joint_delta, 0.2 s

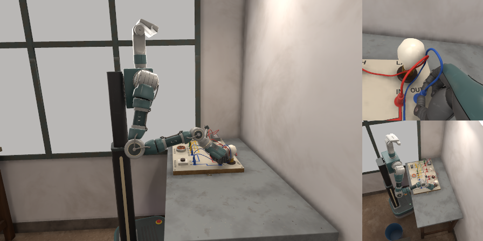R joints -18 12 11 119 4 -62 48, 424 -279 841, 25 25 -94, 73 -68 1, 2, tips 19 35 106, 19 58 108, 6 46 63, -10 44 56, -22 42 51. Torso joints 789. Base. Camera -76 -1246 1323, 27 94 -22, 96 -28 -2

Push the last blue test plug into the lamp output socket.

R499500499491499507500498t502524484i505478484m500500500r500500500l500500499 B500500500
